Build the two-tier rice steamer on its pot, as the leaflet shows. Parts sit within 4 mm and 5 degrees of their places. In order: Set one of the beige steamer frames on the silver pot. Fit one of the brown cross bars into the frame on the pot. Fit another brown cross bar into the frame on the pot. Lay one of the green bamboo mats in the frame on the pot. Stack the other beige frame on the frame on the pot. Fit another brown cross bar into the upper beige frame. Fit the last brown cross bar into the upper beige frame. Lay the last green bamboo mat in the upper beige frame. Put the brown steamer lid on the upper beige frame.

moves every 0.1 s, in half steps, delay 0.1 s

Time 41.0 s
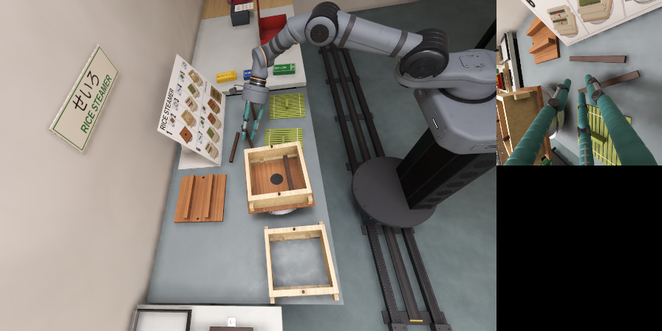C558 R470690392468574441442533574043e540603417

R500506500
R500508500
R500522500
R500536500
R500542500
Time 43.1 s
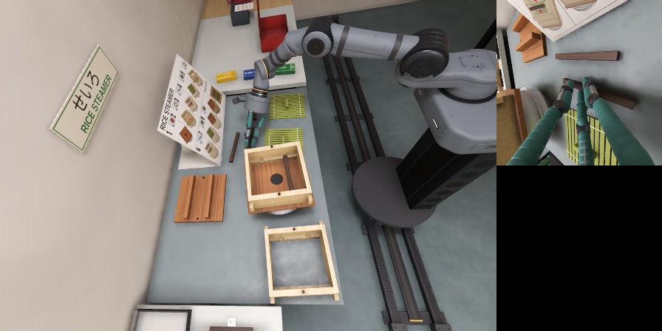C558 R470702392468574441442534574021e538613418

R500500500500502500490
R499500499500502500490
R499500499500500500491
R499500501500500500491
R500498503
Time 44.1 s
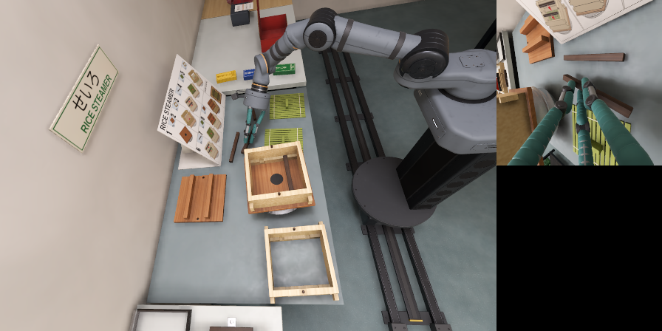C558 R470691390467574442442532574017e540602416

R508398477503492503500
R508396474503492503500
R508396474503492500500
R508398474501494501500
R509402470503492503500
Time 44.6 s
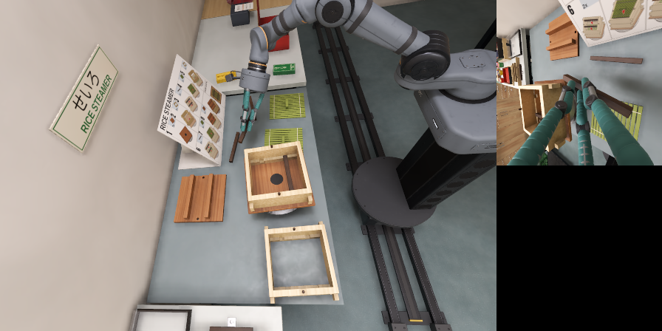C558 R472664384468575443437528572017e546583410

R511420459506490505500
R515440443509486505500
R522464422510480507500
R526480409513476510500
R528490400514474511500
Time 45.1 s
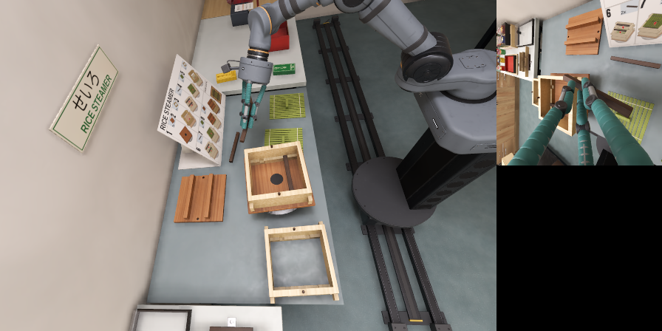C558 R477649367471578445425517564017e553571397

R529494399514474511500
R529496399514474511500
R530496401514474511500
R528496409513476510500
R524500419512478508500
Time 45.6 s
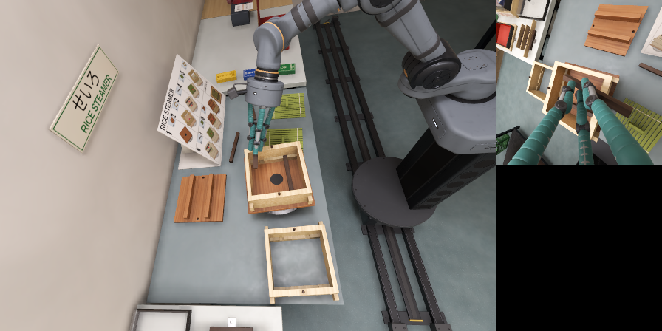C558 R485648341475582449411502546017e558565379

R519508436509482505500
R514516453506488505500
R506520473503494503500
R503520491
R500514500
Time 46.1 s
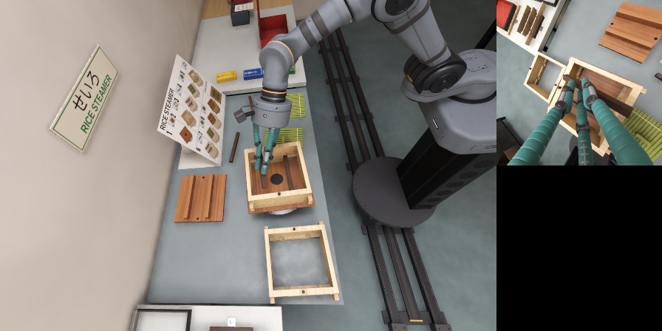C558 R488652330477584451407496536017e559565372

hold
hold
hold
hold
R500508497500502500500
R500514497499504499500
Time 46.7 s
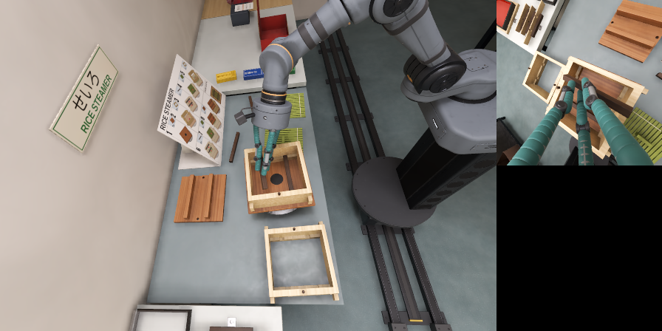C558 R488653330477584451407496537017e558565372

R500514497499504499500
R499512499
R500522500500502500500
R500534500
R500540500
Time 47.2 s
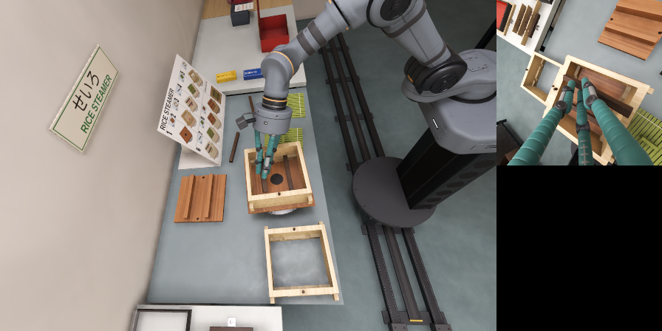C558 R488659329477584451408497539017e556567371

R500540500
R500534500497500500500
R501526501494500500500
R500522503486500498500
R499520504477500498500
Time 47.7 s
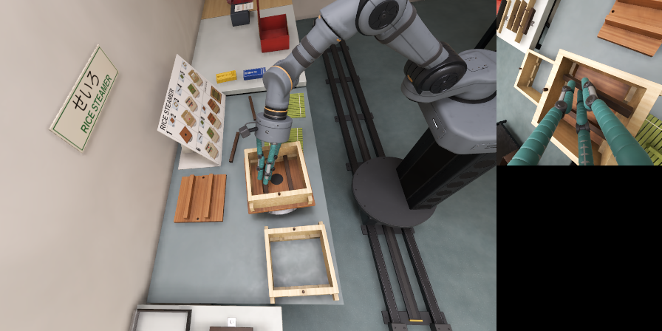C558 R489667329477582447408500539017e552571373

R499518504472500498500
R499516504473500499500
R499512501480500501500
R499508501486502500500
R500506500
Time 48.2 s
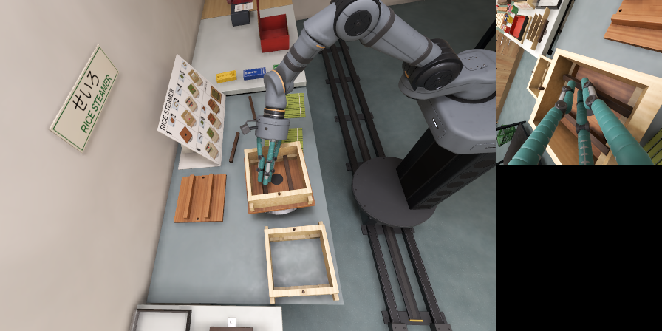C558 R488671330478569432408509539017e546578381

R503506500
R503506500
R503504500500498497500
R501502499501498487500
R497502497502500477500
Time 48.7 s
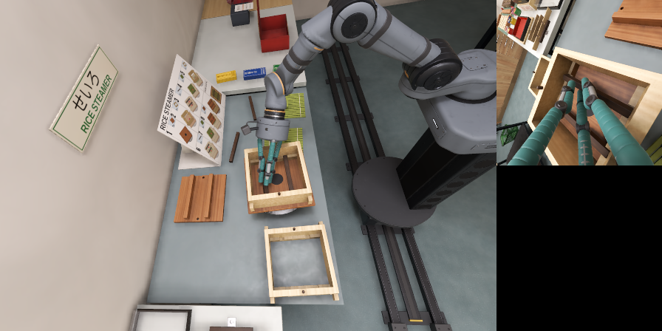C558 R489672330481570431408513538017e545580381

R493504499501502470500
R493506499500500467500
R493508502500500467500
R494510500502502472500
R496506502502502483500
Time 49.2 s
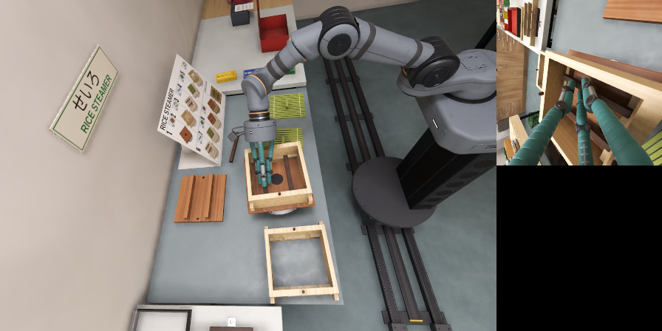C558 R487674330501574433416537539017e538592382

R499502499
R499500499500500500500
hold
hold
R500500500500500500510
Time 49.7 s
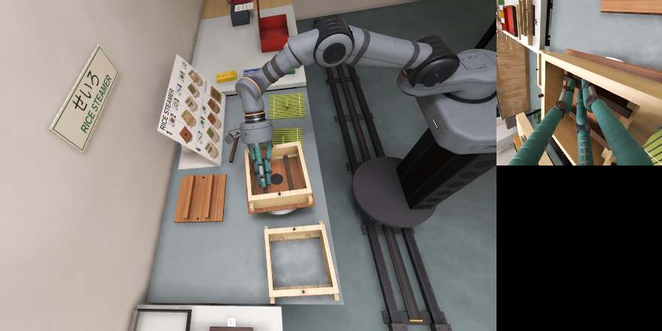C558 R487674330504574433417539539017e537594381

R500500500500500500509
hold
hold
hold
hold
R500488500500500500503
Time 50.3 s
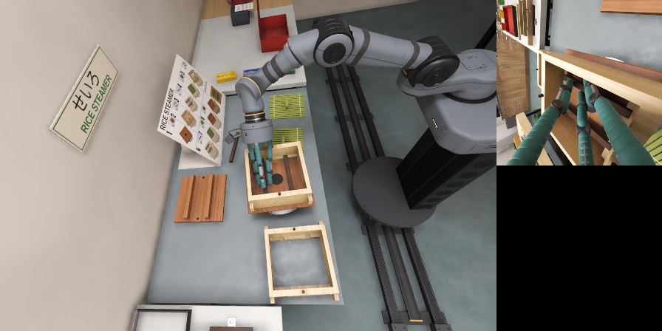C558 R487674330504574433417539539026e537594381

R500470500
R500444500
R501424501
R503416506
R505422513
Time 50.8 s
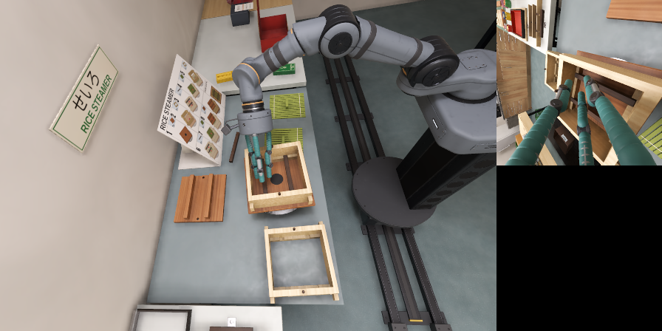C558 R487659330503574433417539539029e541586382

R511442532497500500500
R517464555
R525482576497502503500
R531494590497502503500
R534500598497502503500
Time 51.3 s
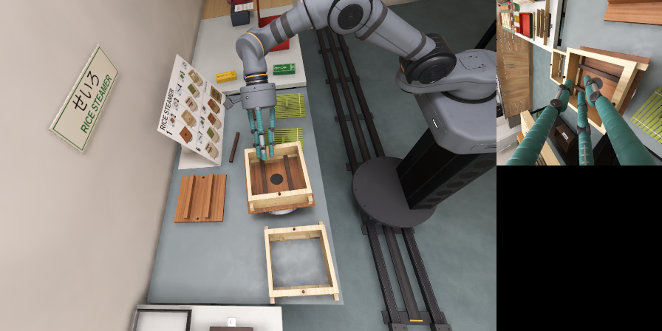C558 R492650346500573432417538540029e547576392

R533502599497502503500
R533508597497502503500
R534516595496502502500
R529536585497502500500
R525558573499502501500
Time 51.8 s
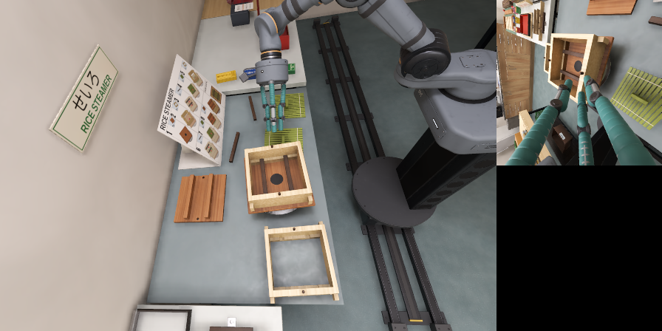C558 R500654372496571429417537541029e553573409

R520578555
R515590545
R511594538500502500500
R510594536500502503500
R511584532
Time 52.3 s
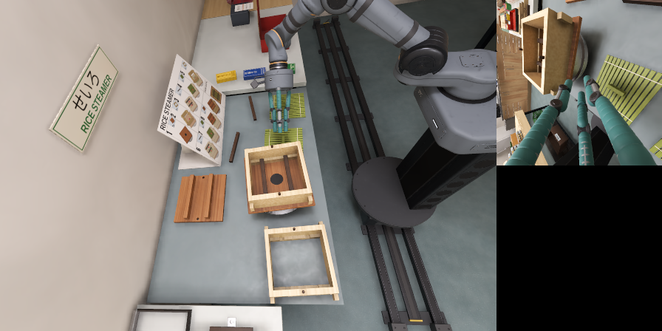C558 R504677384495570429417536541029e548585420

R509570525
R506548517
R503530511501502501500
R502512507
hold
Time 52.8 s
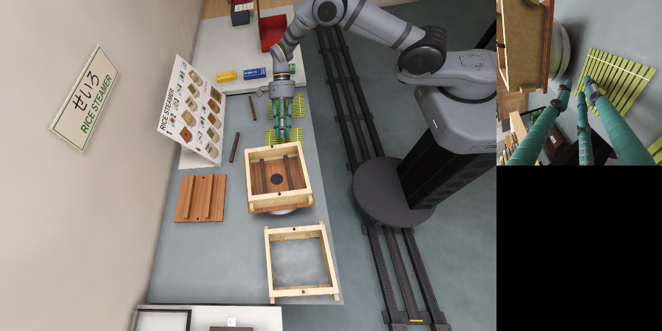C558 R506689388494570429416535542029e546593425

R500500500
hold
hold
hold
R501510499
R501520499501500499500
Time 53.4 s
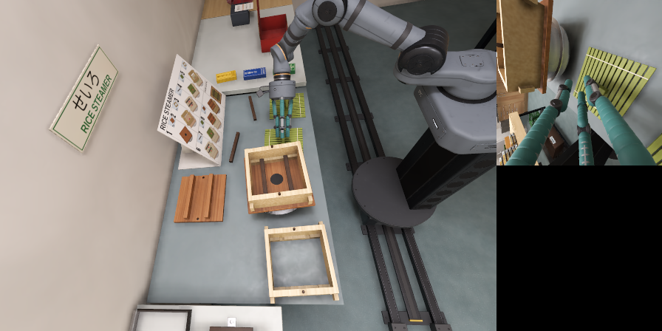C558 R506689388493570429416535542029e546593424

R500530500
R500534500
R500534500
R500532500
R500524500
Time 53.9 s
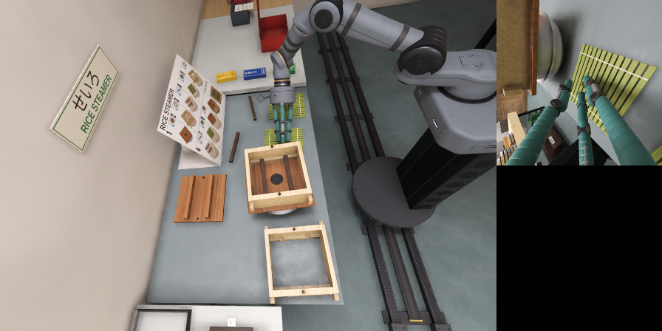C558 R506697388494570429417536542029e543600425

R500514500
R500506500
hold
hold
R500500500500500500471
